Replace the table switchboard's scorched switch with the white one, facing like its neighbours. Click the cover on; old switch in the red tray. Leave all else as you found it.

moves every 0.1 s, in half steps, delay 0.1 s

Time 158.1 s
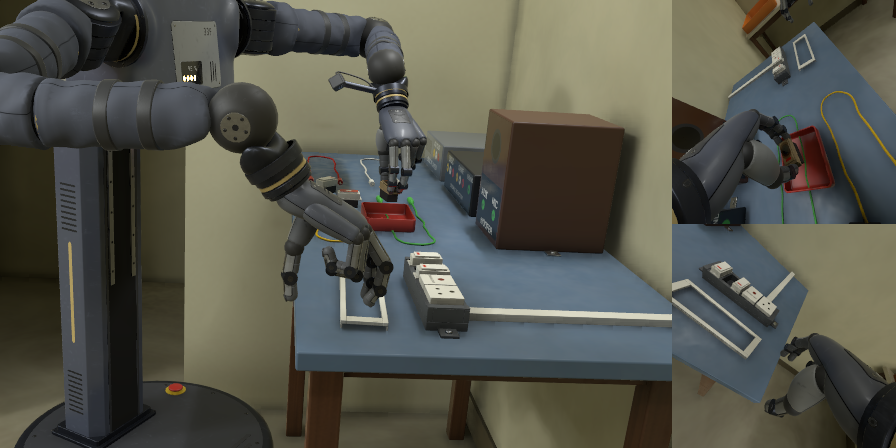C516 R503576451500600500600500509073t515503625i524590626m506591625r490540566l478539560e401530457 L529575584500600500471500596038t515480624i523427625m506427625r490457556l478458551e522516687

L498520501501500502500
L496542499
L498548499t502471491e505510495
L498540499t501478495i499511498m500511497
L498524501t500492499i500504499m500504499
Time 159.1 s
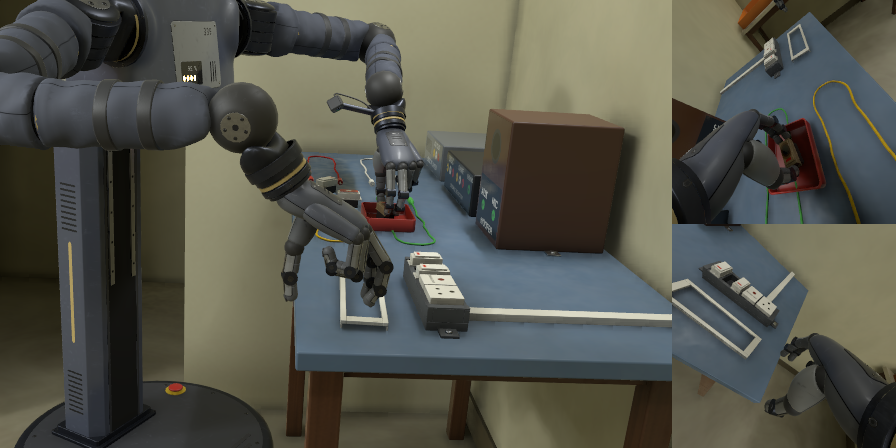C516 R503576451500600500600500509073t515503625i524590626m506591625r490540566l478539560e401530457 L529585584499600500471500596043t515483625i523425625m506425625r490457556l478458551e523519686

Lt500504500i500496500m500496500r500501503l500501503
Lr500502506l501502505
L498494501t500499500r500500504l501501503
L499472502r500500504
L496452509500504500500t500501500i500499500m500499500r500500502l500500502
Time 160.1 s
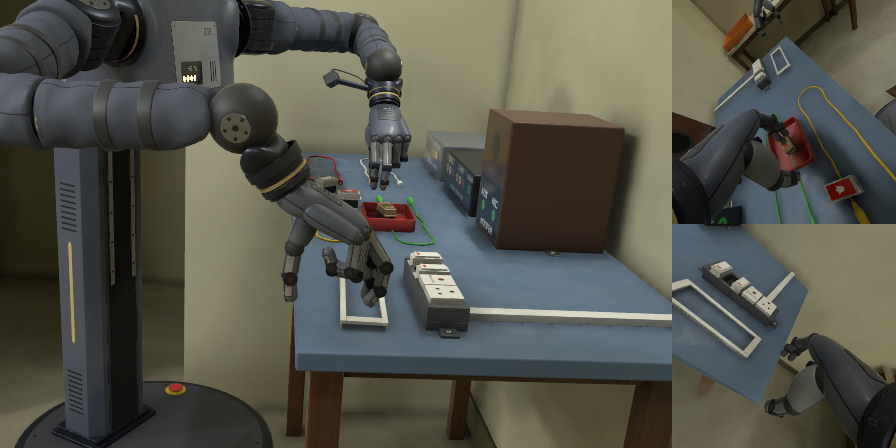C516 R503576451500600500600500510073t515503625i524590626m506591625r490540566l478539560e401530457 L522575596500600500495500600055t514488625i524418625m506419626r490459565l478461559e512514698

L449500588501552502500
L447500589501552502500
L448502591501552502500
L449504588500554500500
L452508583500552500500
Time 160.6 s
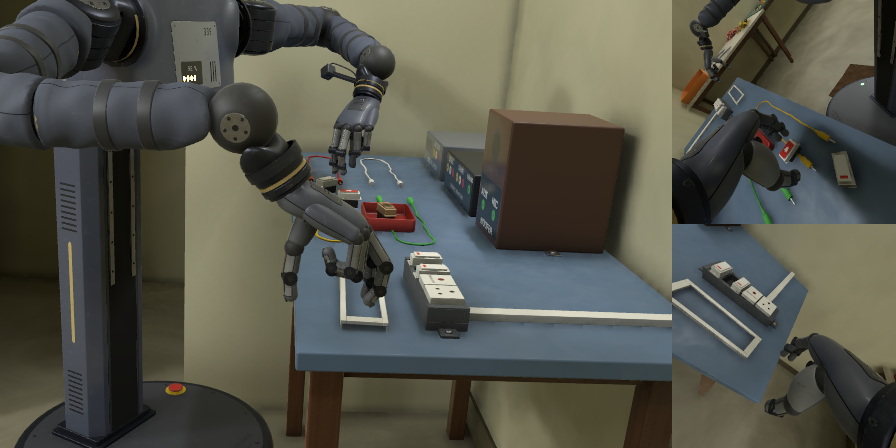C516 R503576451500600500600500509073t515503625i524590626m506591625r490540566l478539560e401530457 L508575620500600500542500591055t514488625i524418625m506418626r490460566l479461559e491512713

L465520561502538501500
L479530539502520501500
L491522519502508501500
hold
hold
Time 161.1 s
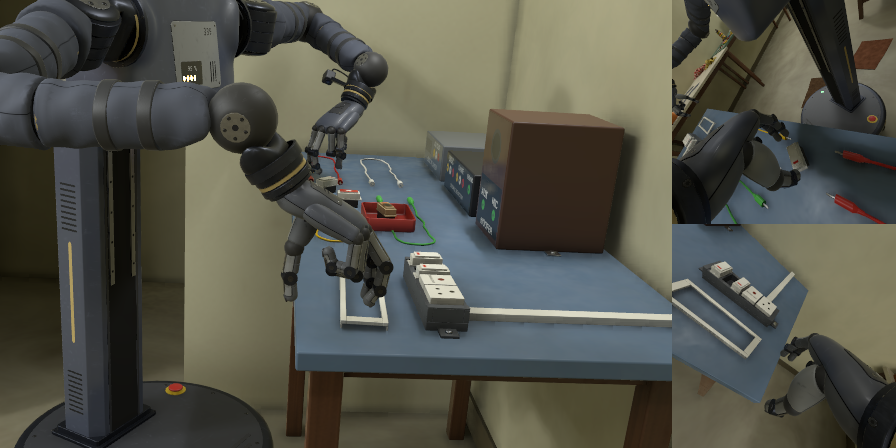C516 R503576451500600500600500509073t515503625i524590626m506591625r490540566l478539560e401530457 L500579634500600499566500575055t514488625i524418625m506418626r490460566l479461559e481511716

hold
L502514499501506502500
L503526497501508502500
L503530497500506500500
L502526499t501496500i500504500m500504500
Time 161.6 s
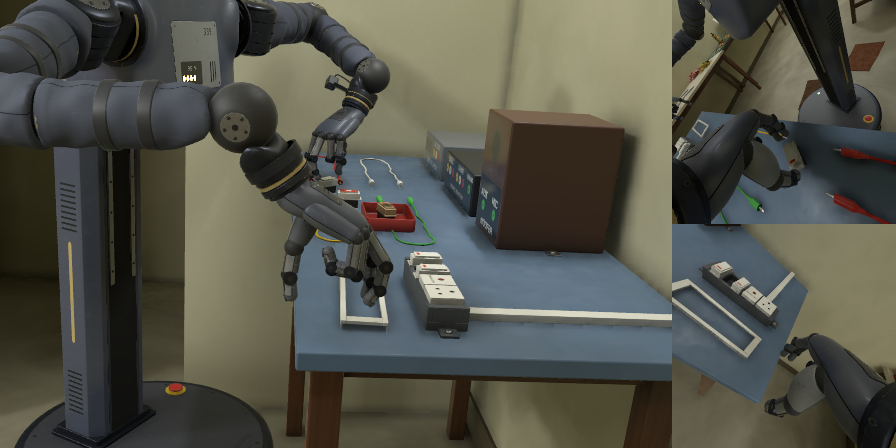C516 R503576451500600500600500509073t515503625i524590626m506591625r490540566l478539560e401530457 L500583634499600500569500572055t514488625i524418625m506418626r490460566l479461559e485511715

L500516500t501495500i500505500m500505500
L500508500i500505500m500505500
Lt500496500i500505500m500505500
Lt500496500i500505500m500505500
L500500500t500496500i500505500m500505500
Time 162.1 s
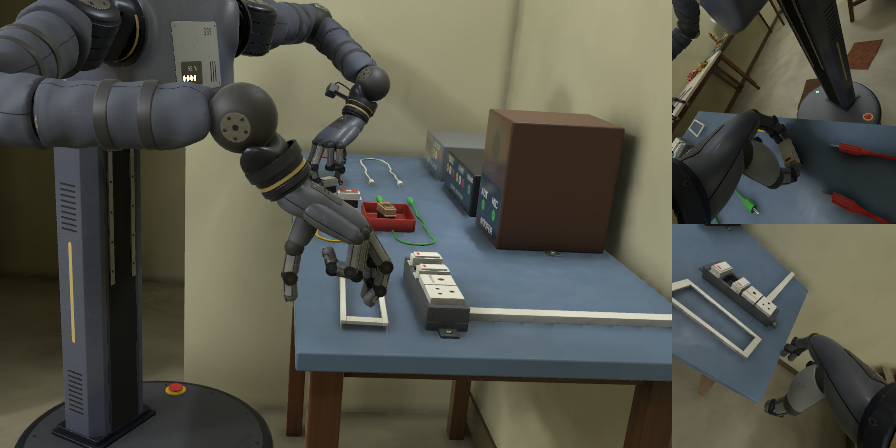C516 R503576451500600500600500509073t515503625i524590626m506591625r490540566l478539560e401530457 L500586634500600500570500572043t515483625i524425625m506425626r490460566l479461559e487511714

Lt500499500i500501500m500501500
Lt501488498i500504499m500505498r500500498l500500499
L500498500t502477495i499509498m500510497r500500497l500500497
L500488500t502470492i499513497m500513495r500500497
L500476500t502472492m500514495r500500497l501499497
L500464500t502471492i498515497m499516495r500500497e487504506
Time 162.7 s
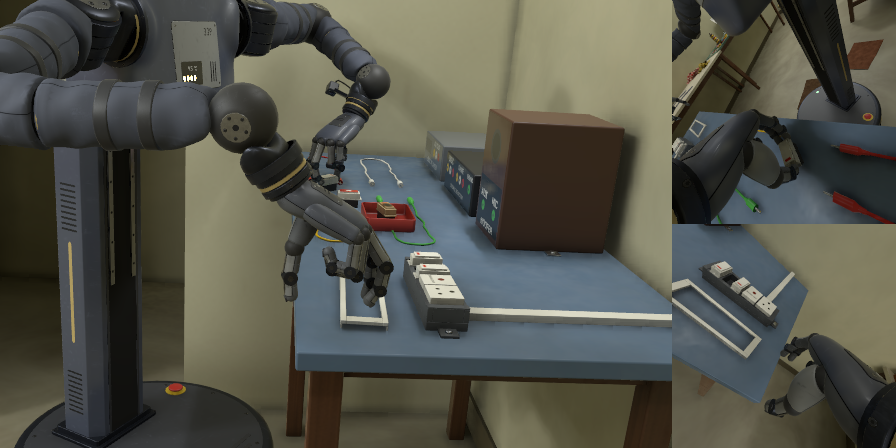C516 R503576451500600500600500509073t515503625i524590626m506591625r490540566l478539560e401530457 L501584634500600500569500572039t515480624i524427625m506427626r490460563l479461557e486511715

L498458501r500500497l501499498e484504509
L500472500r500500497l500500498e491502505
L500490500e498500501
Li499515496r500499497l500500498
hold
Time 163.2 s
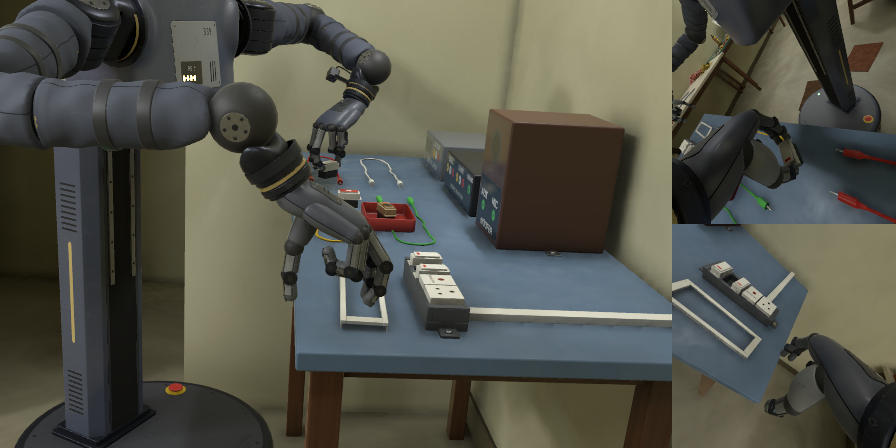C516 R503576451500600500600500509073t515503625i524590626m506591625r490540566l478539560e401530457 L500578634500600500570500572038t515481624i523427626m505427626r490460559l479460553e483512716

L501498498500498500500
L504480484500492500500r500499499l500499499
L510464462500482500500
L519472433500466500500
L527488408500452500500r499499499l500499499
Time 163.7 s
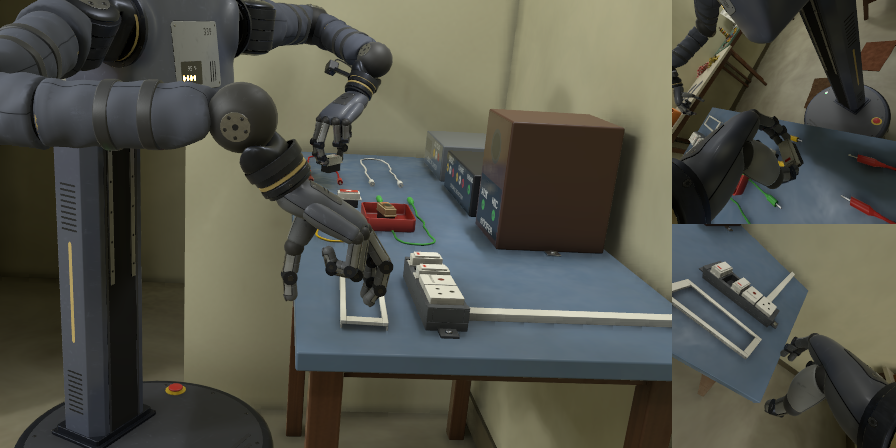C516 R503576451500600500600500509073t515503625i524590626m506591625r490540566l478539560e401530457 L502573628500600500562500579038t515481624i523428625m506427626r490458557l478459551e485512715

L530498397500444500500
L530500395500444500500
L530498395499444498500
L529498393499444498500e591502432
L529498393498444499500
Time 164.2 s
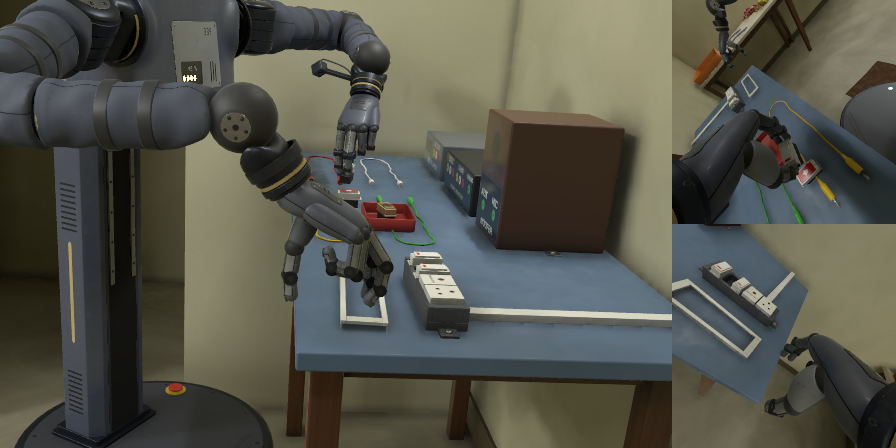C516 R503576451500600500600500509073t515503625i524590626m506591625r490540566l478539560e401530457 L510572600500600501515499599038t515481624i523428625m506427626r490458556l478458551e506514703

L532498394497446497500
L530500395499444498500
L529500393499444498500
L531498392497444497500
L532498394497444497500
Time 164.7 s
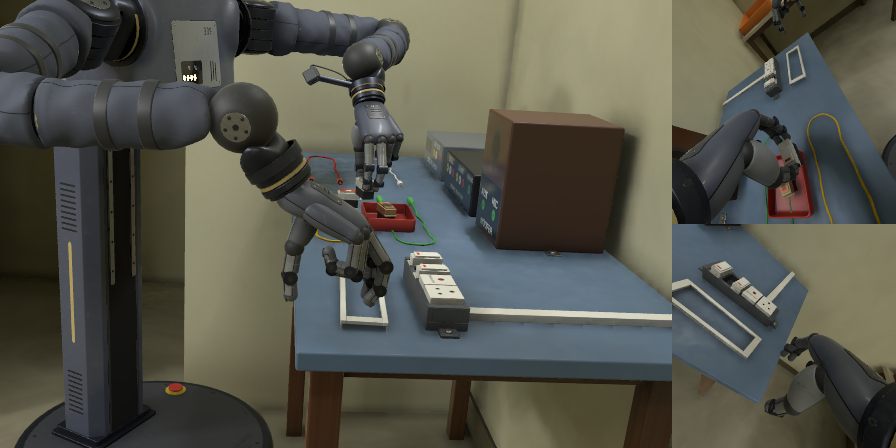C516 R503576451500600500600500509073t515503625i524590626m506591625r490540566l478539560e401530457 L518572571500600501465499593038t515481624i523428625m506427626r490458556l478458551e529516675

L532500394499444498500e539514359
L532500394499444498500e525506353
L532498394501444498500
L532498394501444498500
L532500394499444498500
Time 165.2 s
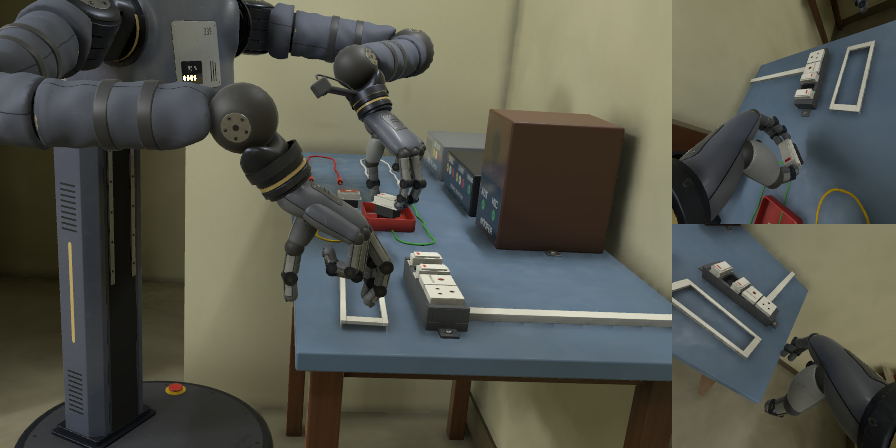C516 R503576451500600500600500509073t515503625i524590626m506591625r490540566l478539560e401530457 L527571542500600501422499563038t515481624i523428625m506427626r490458556l478458551e538520637

L532500394499444498500
L530500395501444498500
L530500397501446498500e446496368
L526504406499448498500e436498378
L525510417499450496500e426502387
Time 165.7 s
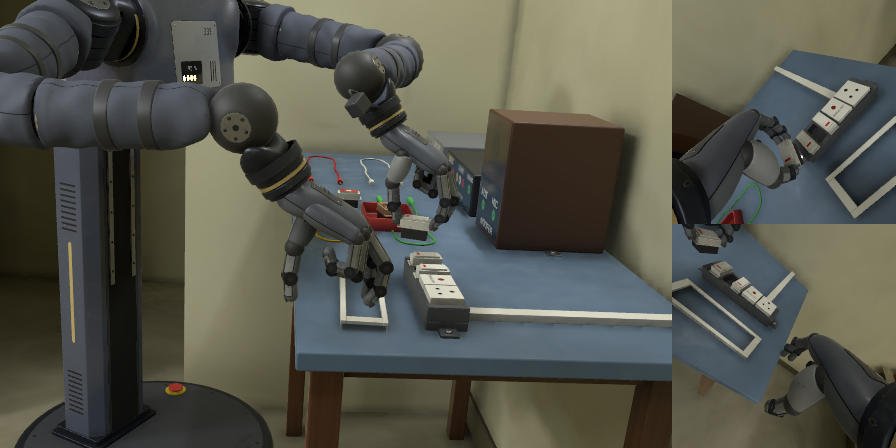C516 R503576451500600500600500509073t515503625i524590626m506591625r490540566l478539560e401530457 L535571514500600501401500516038t515481624i523428625m506427626r490458556l478458551e529521600

L519522441499462498500
L512534466
L507530486
L504514499499500498500
L501504502
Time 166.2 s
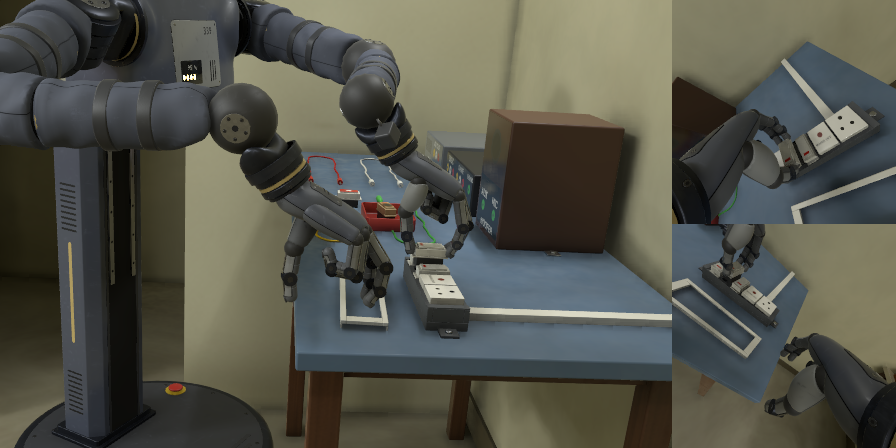C516 R503576451500600500600500510073t515503625i524590626m506591625r490540566l478539560e401530457 L538577502500600501400500495038t515481624i523428625m506427626r490458556l478458551e515523582

hold
hold
hold
L502504501
L502506501
L500506500
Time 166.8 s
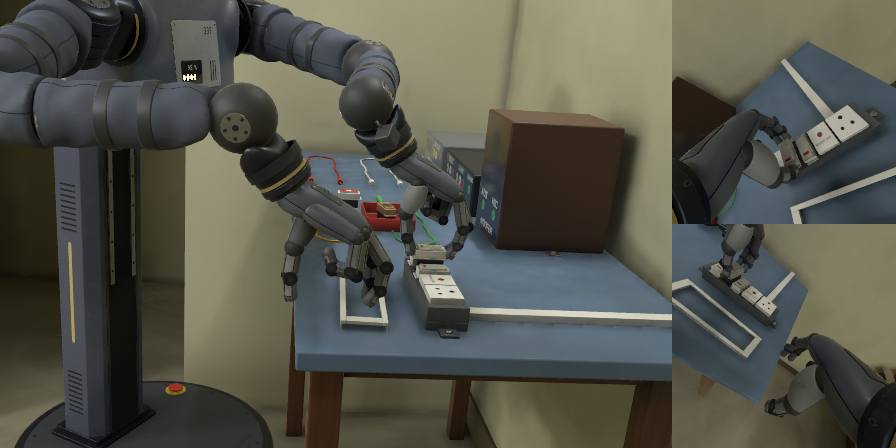C516 R503576451500600500600500509073t515503625i524590626m506591625r490540566l478539560e401530457 L539578502501600501400501495038t515481624i523428625m506427626r490458556l478458551e515524582

L500506500
L500506500
L501504502
hold
L500502500
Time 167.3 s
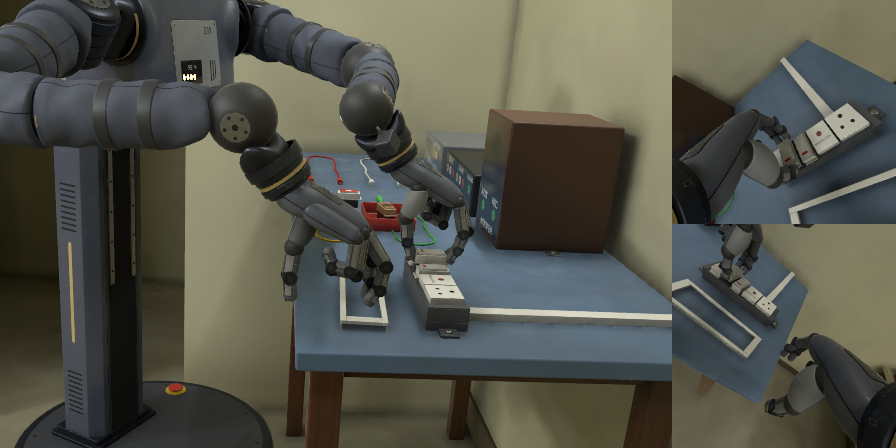C516 R503576451500600500600500509073t515503625i524590626m506591625r490540566l478539560e401530457 L539579502501600501400501495038t515481624i523428625m506427626r490458556l478458551e515525582

hold
hold
L500504500
L500510500
L500518500
L500524500
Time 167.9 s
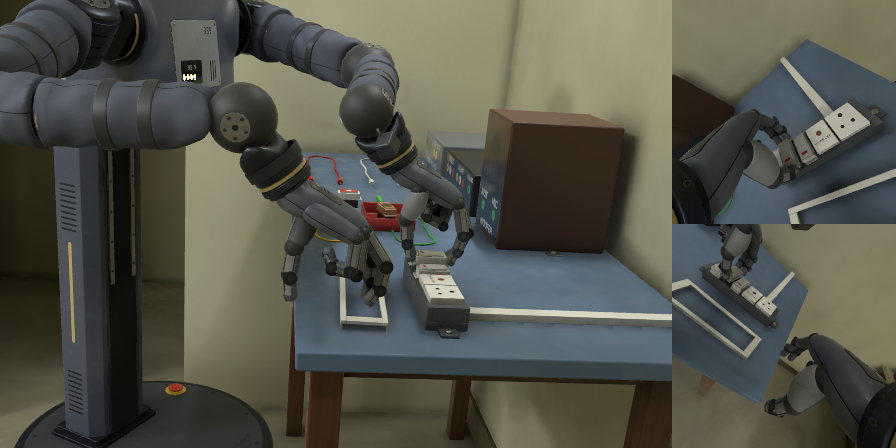C516 R503576451500600500600500509073t515503625i524590626m506591625r490540566l478539560e401530457 L539580502501600501400501495038t514481624i523428625m506427626r490458556l478458551e515525582

L499528498
L500530500500500500500
L500534500
L499536498
L499532498
